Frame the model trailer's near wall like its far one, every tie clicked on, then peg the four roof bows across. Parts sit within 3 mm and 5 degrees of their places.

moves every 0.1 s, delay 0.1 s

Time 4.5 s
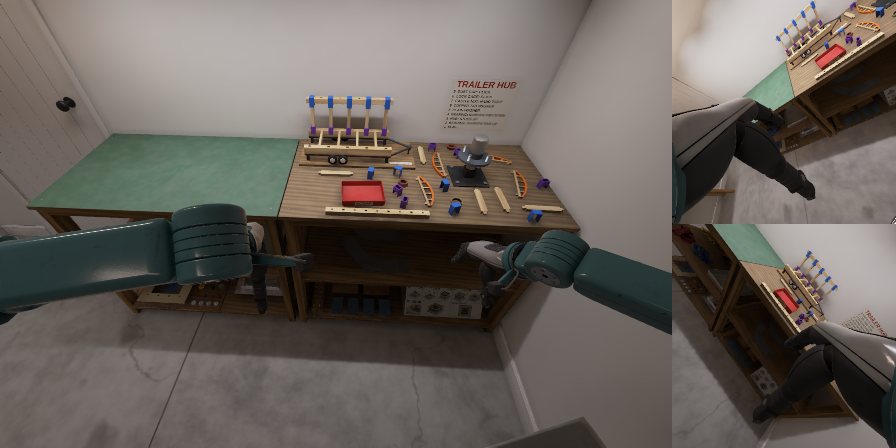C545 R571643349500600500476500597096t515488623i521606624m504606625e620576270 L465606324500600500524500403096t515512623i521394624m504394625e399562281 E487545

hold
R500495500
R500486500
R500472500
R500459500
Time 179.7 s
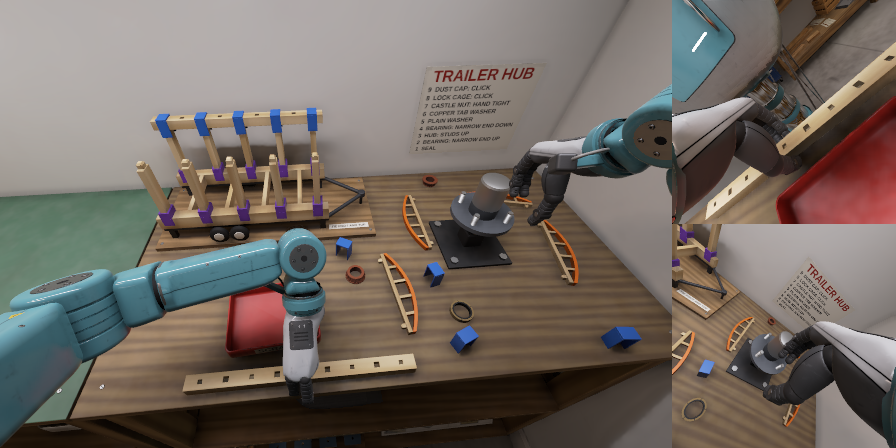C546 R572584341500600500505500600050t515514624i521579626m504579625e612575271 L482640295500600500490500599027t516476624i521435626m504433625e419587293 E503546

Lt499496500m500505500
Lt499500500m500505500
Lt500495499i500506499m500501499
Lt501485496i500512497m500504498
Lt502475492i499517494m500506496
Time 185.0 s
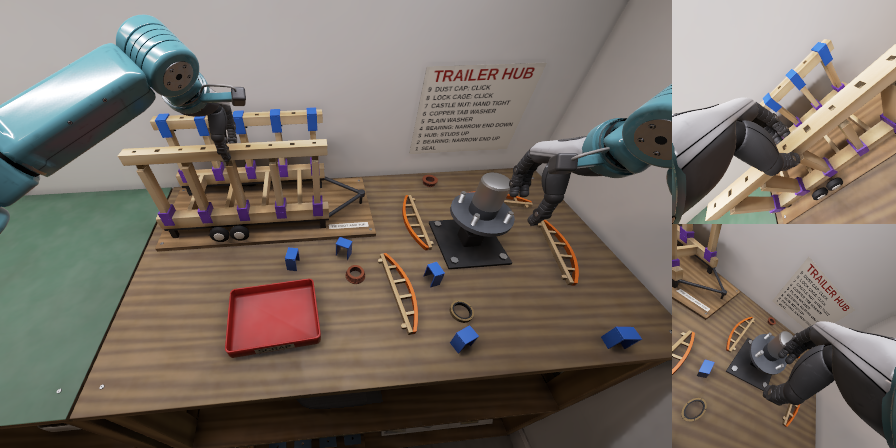C546 R572584341500600500505500600050t515514624i521579626m504579625e612575271 L443583378500600501510501401019t515472624i522438625m504438625e399553299 E503546

L500505500
L500505500
L500505500
L500504500
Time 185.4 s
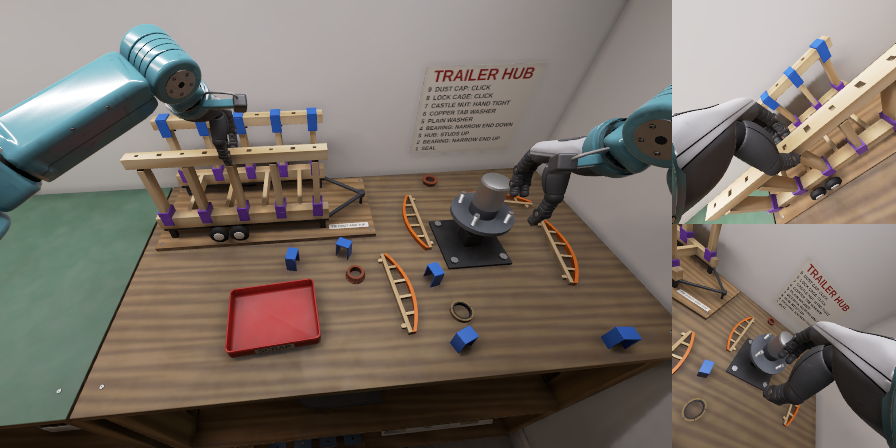C546 R572584341500600500505500600050t515514624i521579626m504579625e612575271 L443586378500600501510501401019t515472624i522438625m504438625e399554298 E503546

hold
hold
Lt501487497i499509497m501505498
L500500500t500501500i500501500m500501500
Li500499500m500499500
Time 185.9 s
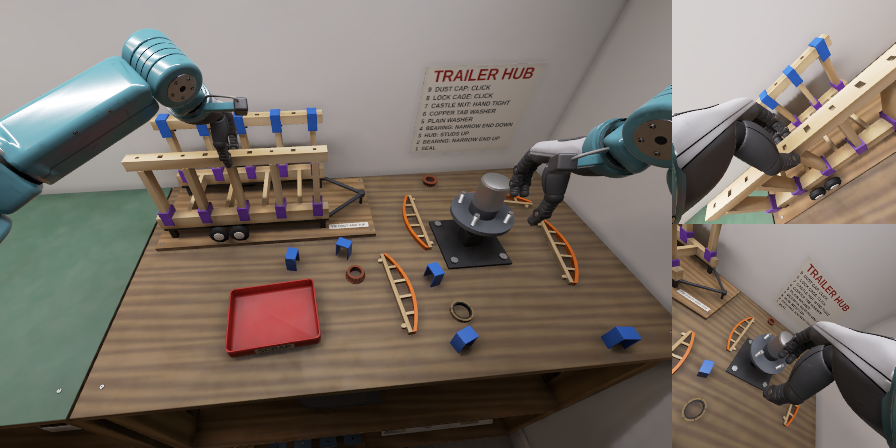C546 R572584341500600500505500600050t515514624i521579626m504579625e612575271 L443586378500600501510501401020t515473624i522438625m504438625e399555298 E503546

Lt500501500i500498500m499498500
Lt500501500i500497500m500497500
L500499500t500502500i500497500m500497500
L500491500t500507500i500491500m500491500
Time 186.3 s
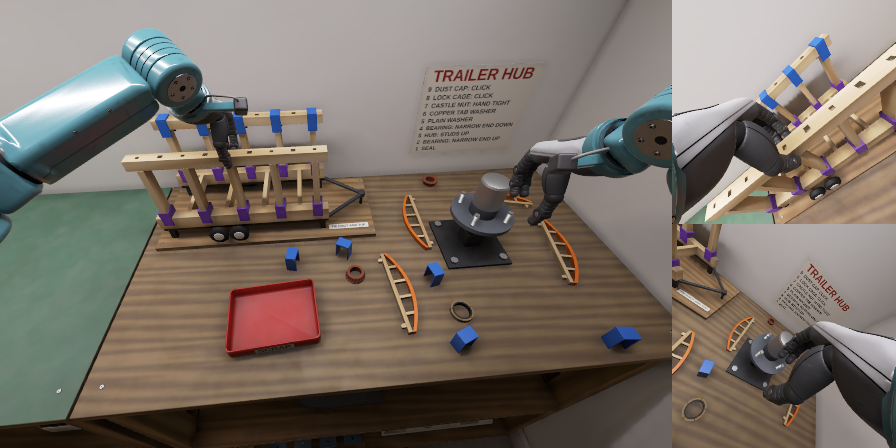C546 R572584341500600500505500600050t515514624i521579626m504579625e612575271 L443586378500600501510501401025t515475624i522435626m504435625e399555298 E503546

L500482500t500508500i500489500m500489500
L500477500t500506500
L500479500
L500487500
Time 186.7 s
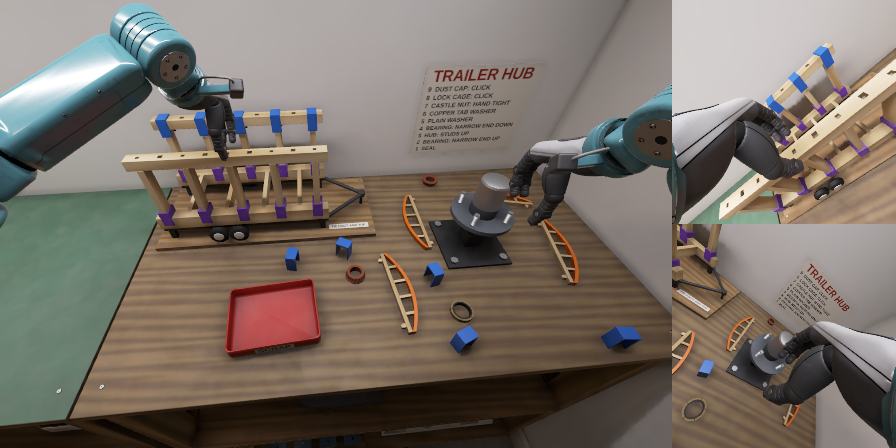C546 R572584341500600500505500600050t515514624i521579626m504579625e612575271 L443579378500600501510501401043t515482624i522425626m504424625e399552299 E503546

hold
L500499500i499500500
hold
L501499499t500502500i500498500m501498500
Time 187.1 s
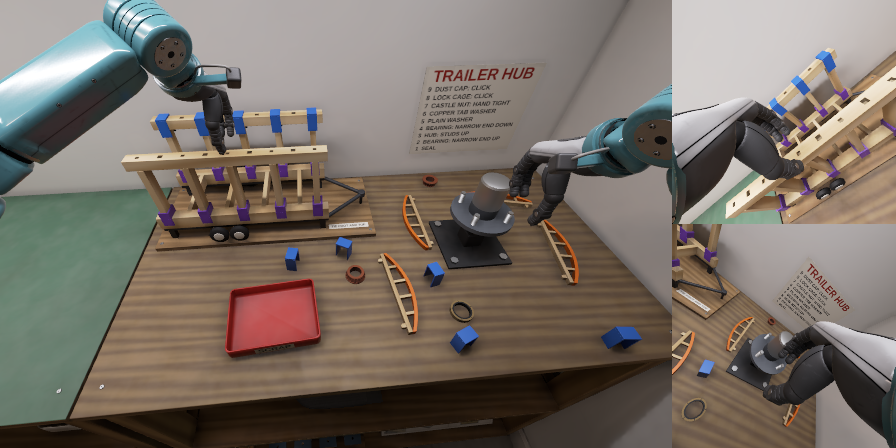C546 R572584341500600500505500600050t515514624i521579626m504579625e612575271 L443576378500600501510501401045t515483624i521424626m504424625e400550299 E503546

L503498492500500498500t500507500i500493500m501493500
L506496482500501496500
L511496467499503492500e480503487
L517497455499505487500e474506482
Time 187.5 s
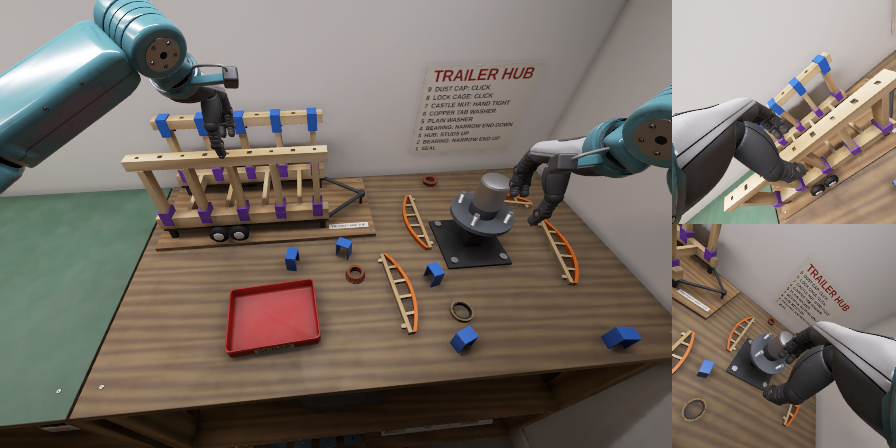C546 R572584341500600500505500600050t515514624i521579626m504579625e612575271 L446575370506600501508500400057t515489624i521417626m504417625e395551297 E503546

L521507451499506483500e472514477
L523521455499507481500
L522537467499507481500
L520550479498506482500
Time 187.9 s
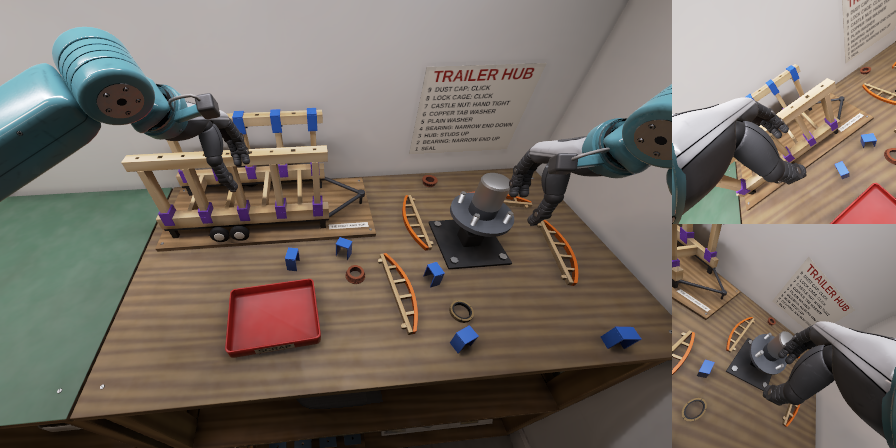C546 R572584341500600500505500600050t515514624i521579626m504579625e612575271 L455580354528596500500500400058t515490624i521417626m505417625e387557289 E503546

L518558491498505484500
L515561499499505486500
L512562506500504488500
L509560509500503490500e508525493
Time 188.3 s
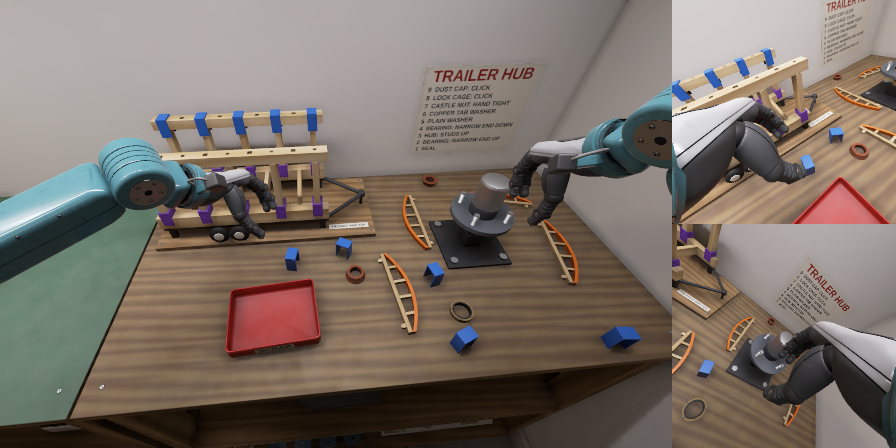C546 R572584341500600500505500600050t515514624i521579626m504579625e612575271 L463605350549587495492499400058t515490624i521417626m505417625e383570280 E503546

L506553508500502493500
L504543506500502495500
L502530503
L501517501
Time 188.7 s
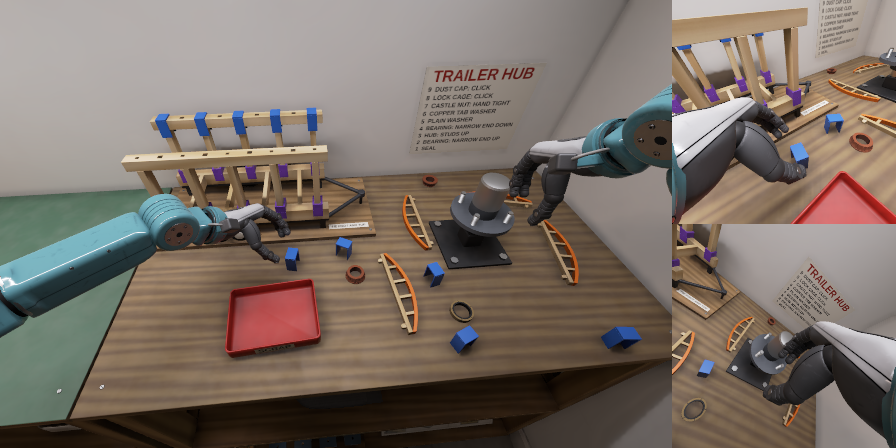C546 R572584341500600500505500600050t515514624i521579626m504579625e612575271 L466626353557582493488499401058t515490624i521417626m505417625e388581278 E503546

L500507500
hold
hold
L500500500
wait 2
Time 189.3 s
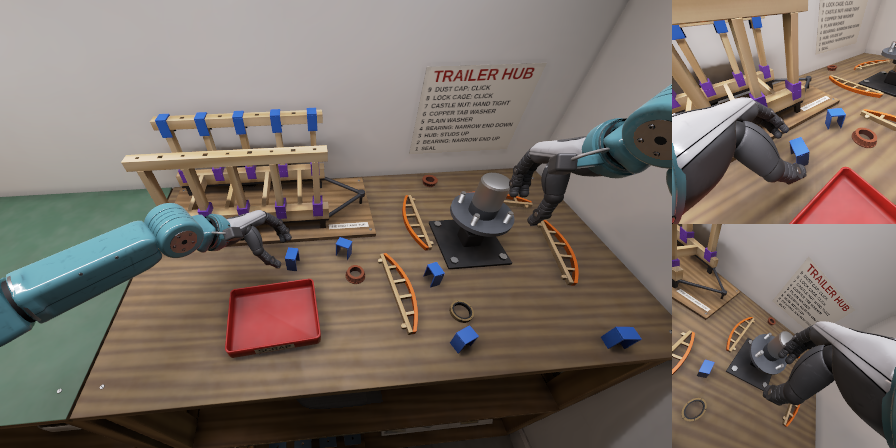C546 R572584341500600500505500600050t515514624i521579626m504579625e612575271 L466628353557582493488500401058t515490624i521417626m505417625e388581278 E503546

L503503501t500494500i500505500m500505500
L506507503501501500500
L509511503t500494500m500505500
L510513502t500496500i500505500m500505500
L509513500t500496500i500506500m500505500
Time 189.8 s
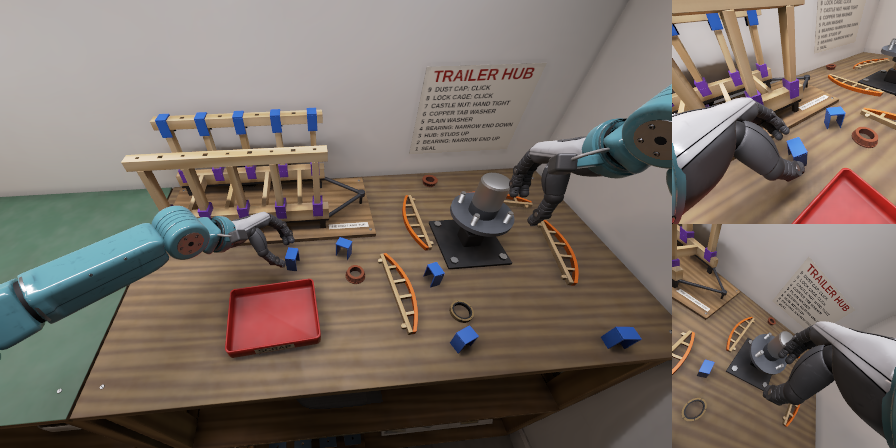C546 R572584341500600500505500600050t515514624i521579626m504579625e612575271 L468631354557582493487500401048t515485624i521422626m505421626e390583279 E503546

L506510500t500496500i500506500m500505500
L503505500t500496500i500506500m500505500
Lt500496500i500506500m500505500
L501500500500501499500t500496500i500506500m499505500
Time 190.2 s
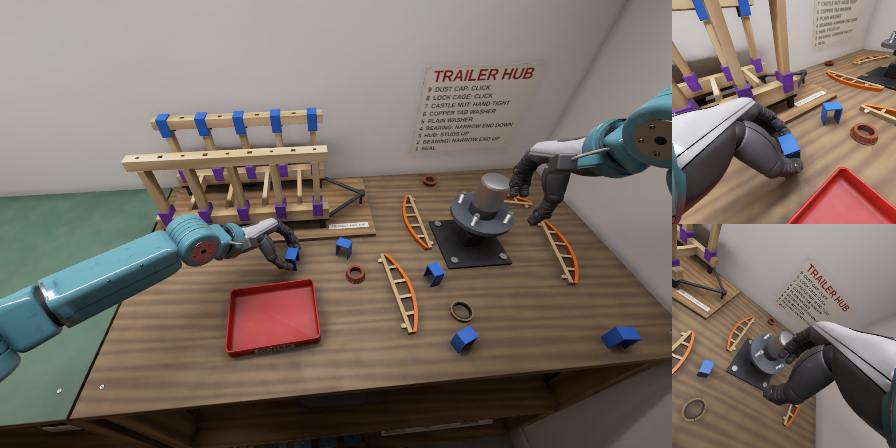C546 R572584341500600500505500600050t515514624i521579626m504579625e612575271 L471635354556582493487500401037t515480624i521429626m505428626e393586279 E503546

Lt500496500i500506500m499505500
L500499500500500500500t500495500i500506500m500505500
Lt500501500i500501500m500506500
Lt500495499i500504499m500501499
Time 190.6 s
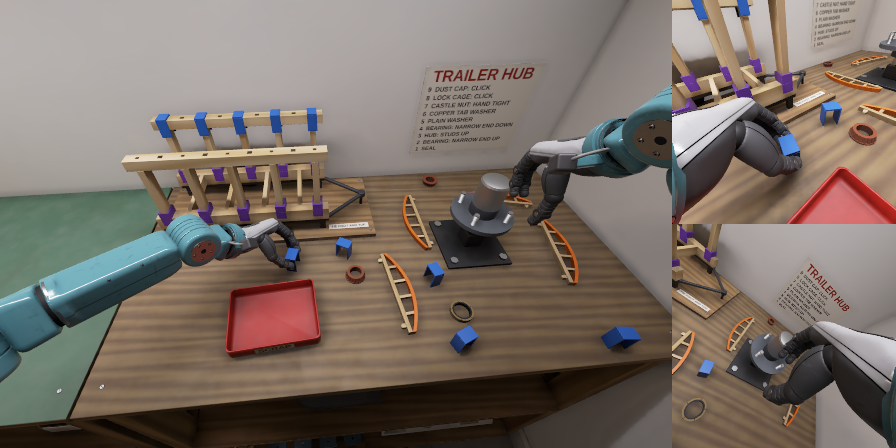C546 R572584341500600500505500600050t515514624i521579626m504579625e612575271 L471635354557582493487500401029t515478625i521434626m504433626e393585279 E503546

Lt501487497i500509497m500503498
Lt502479495i499513496m500504498
Lt502478494i499513496m500506498
Li499514496
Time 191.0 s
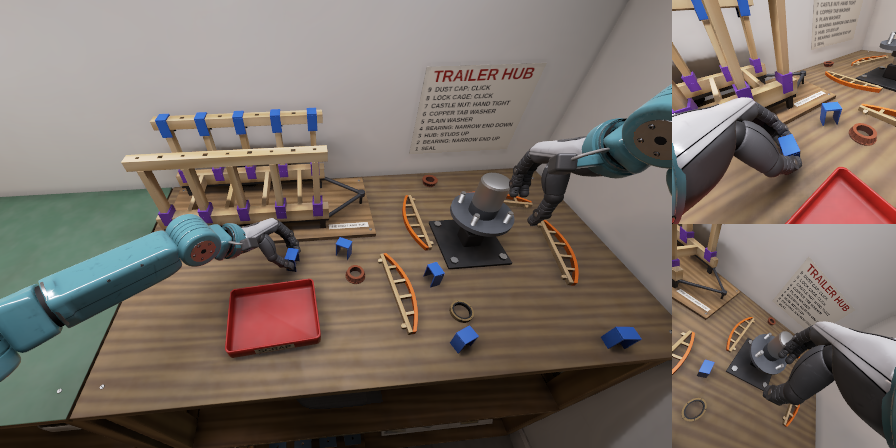C546 R572584341500600500505500600050t515514624i521579626m504579625e612575271 L471635354557582493487500401027t515476624i521436626m504434625e393585279 E503546

Lm501506498
L500499500
L500494500i500515495
L499486500
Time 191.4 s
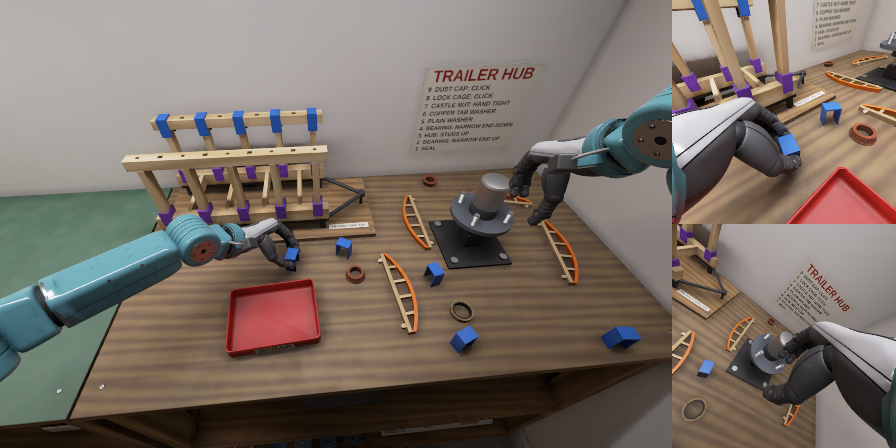C546 R572584341500600500505500600050t515514624i521579626m504579625e612575271 L471635354557582493487500401026t515476624i521435626m504434625e393585279 E503546

L497473499
L492461497500499500500
L482454493500498500500
L472451490500497500500e471472489
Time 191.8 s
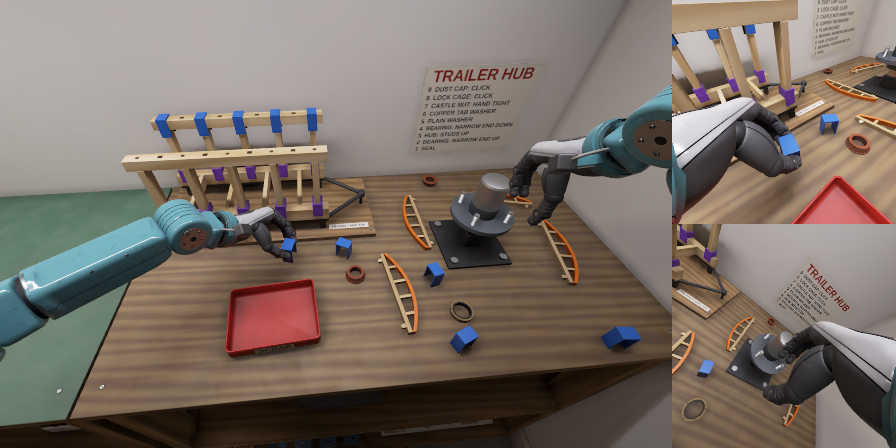C546 R572584341500600500505500600050t515514624i521579626m504579625e612575271 L469622353557582494488501401026t515476624i522436626m505434625e387579278 E503546

L465451489500497500500e468468484
L460452490500497500500
L456453494499496500500
L454454499499496500500
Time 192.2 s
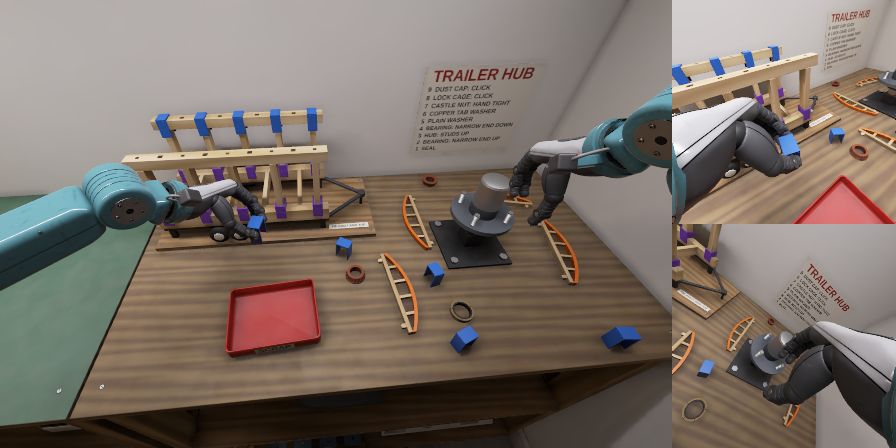C546 R572584341500600500505500600050t515514624i521579626m504579625e612575271 L456603349557582497492501400026t515476624i522436626m505434625e377569272 E503546

L453456505500496500500
L451460511500496500500
L450464517500495499500
L449468523500495499500
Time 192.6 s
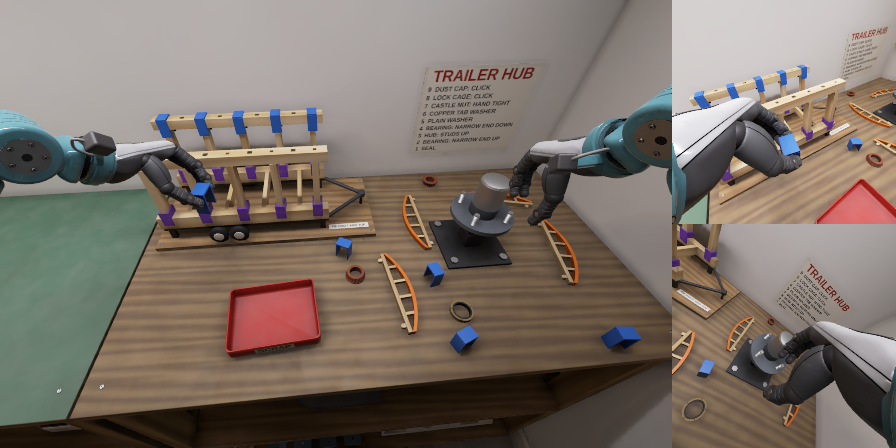C546 R572584341500600500505500600050t515514624i521579626m504579625e612575271 L435585351557582500499501400026t515476624i522436626m505434625e369558265 E503546

L449472529500495500500
L451476532500496501500
L454482535500496501500
L459489534501496500500
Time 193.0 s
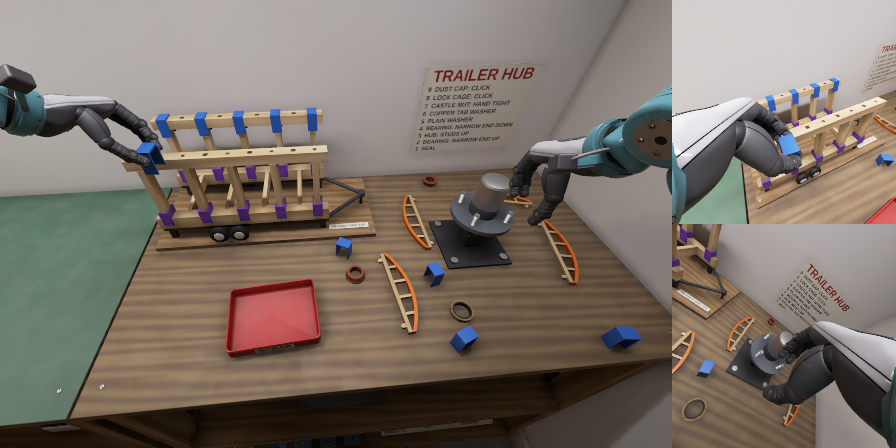C546 R572584341500600500505500600050t515514624i521579626m504579625e612575271 L413572362557582504506501400026t515476624i522436626m505434625e371555269 E503546

L471500526501497500500
L483510516500498501500
L493512507
L498510502
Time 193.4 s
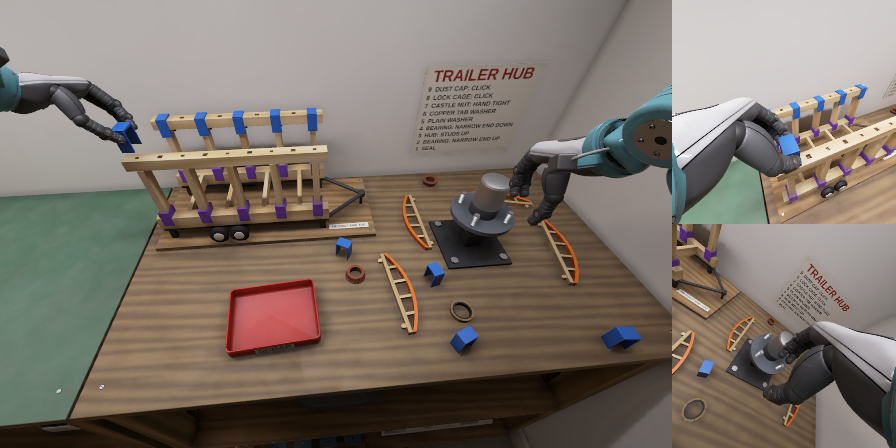C546 R572584341500600500505500600050t515514624i521579626m504579625e612575271 L400572373557582506509501400026t515476624i522436626m505434625e376555277 E503546

L500506500
hold
Lt503479494
hold
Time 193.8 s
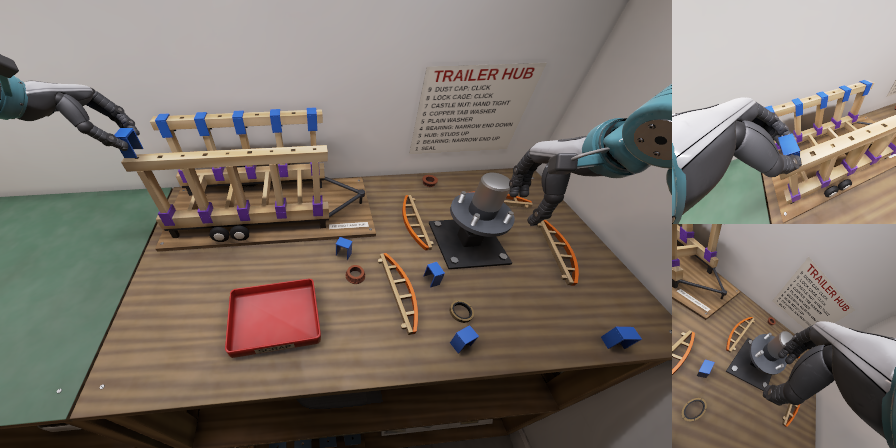C546 R572584341500600500505500600050t515514624i521579626m504579625e612575271 L400574374557582506510501400026t515476624i522436626m505434625e376556277 E503546

hold
hold
hold
L500501500500498500500
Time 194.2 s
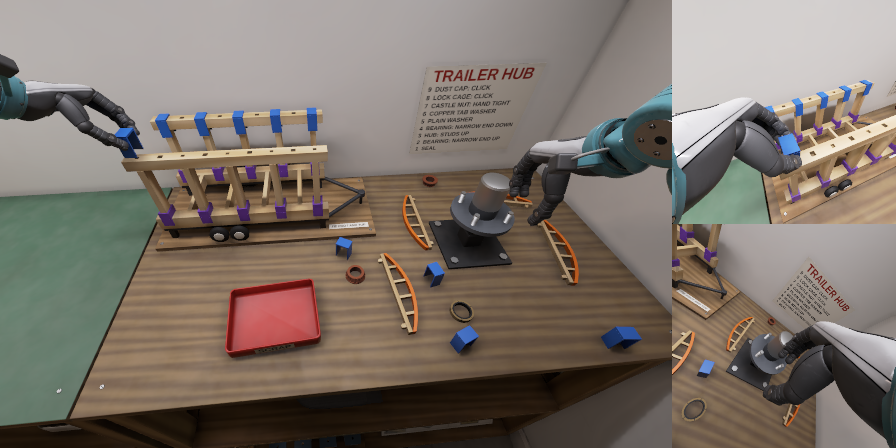C546 R572584341500600500505500600050t515514624i521579626m504579625e612575271 L400574374557582506510501400026t516476624i522436626m505434625e376556277 E503546

L500502500500496500500
L500504499500496500500e495498494
L500505499
L500505500
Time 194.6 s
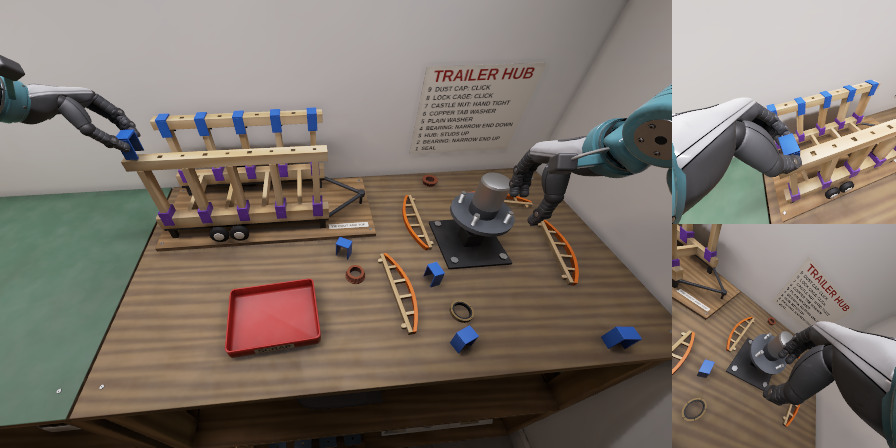C546 R572584341500600500505500600050t515514624i521579626m504579625e612575271 L400575373556582509515501401026t516476624i522436626m505434625e375555276 E503546

L500505500
L500506500
L500506500
L500504500
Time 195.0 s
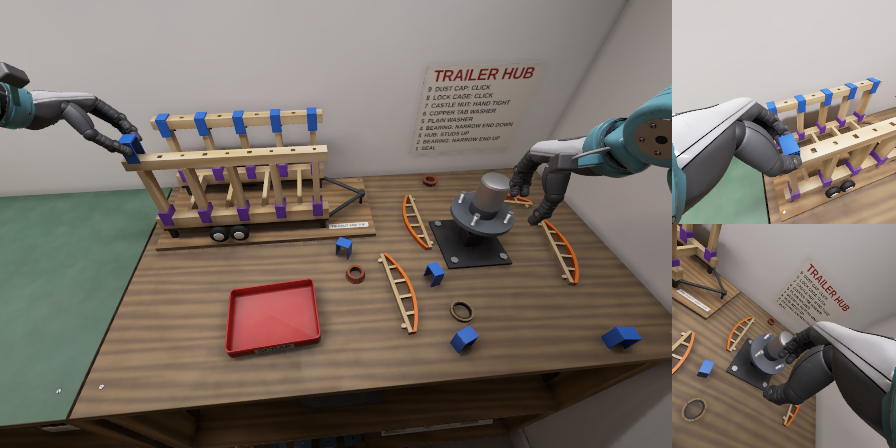C546 R572583341500600500505500600050t515514624i521579626m504579625e612575271 L400577373557582509514501401026t516476624i522436626m505434625e375556275 E503546

hold
hold
Lt504474492i498518493m500508497
L500503499t506459482i498528487m500514494
L500505499t507450473i498535482m500518492
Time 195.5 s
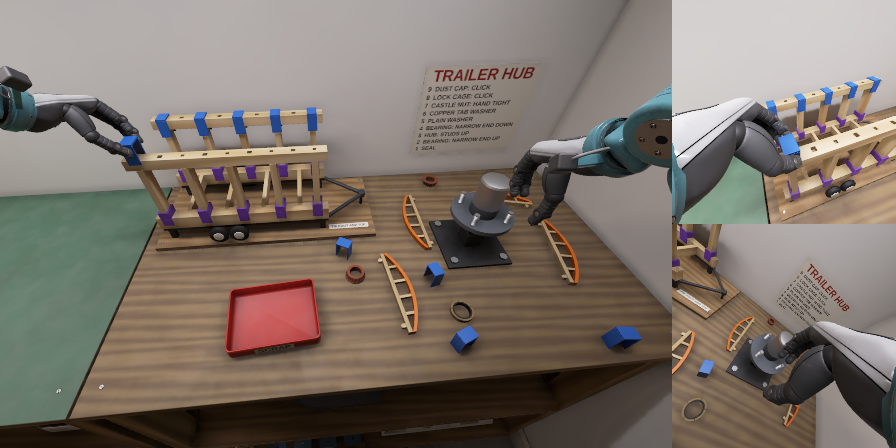C546 R572583341500600500505500600050t515514624i521579626m504579625e612575271 L400578373557582509514501401026t516476624i521436626m504435625e374557275 E503546

L500506500t507449473
L500506500t507449472i499536481
L500506500499499499500
L499506500
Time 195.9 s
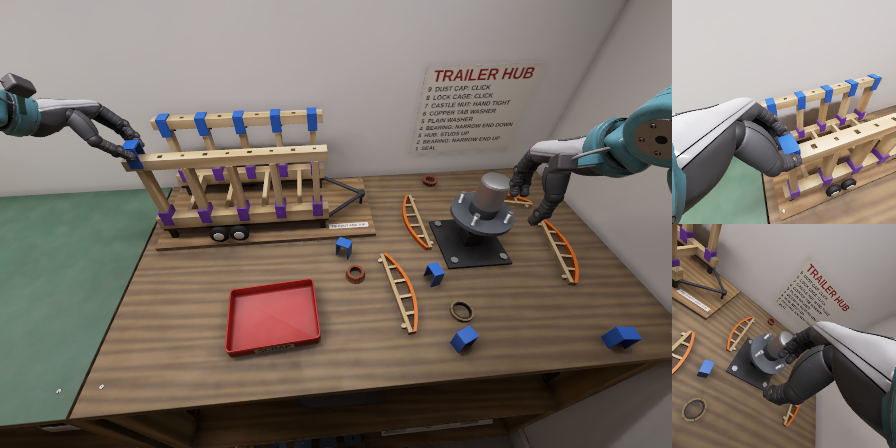C546 R572583341500600500505500600050t515514624i521579626m504579625e612575271 L400580373557582509514501401025t517475624i521436626m504436625e374557274 E503546

L500506500500500500500
L500506500
L500506500
L500506500
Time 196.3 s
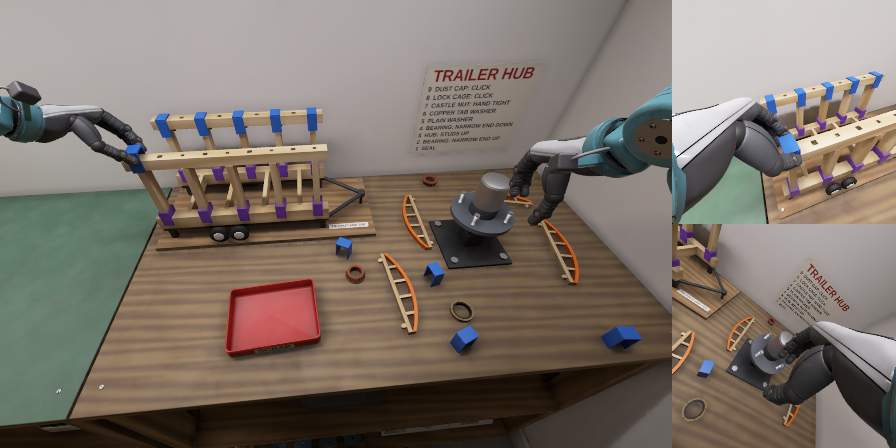C546 R572584341500600500505500600050t515514624i521579626m504579625e612575271 L400582373557582509515501401025t517475624i521436626m504436625e374558274 E503546

L500506500
L500507500
L500507500
L500506500t505449472
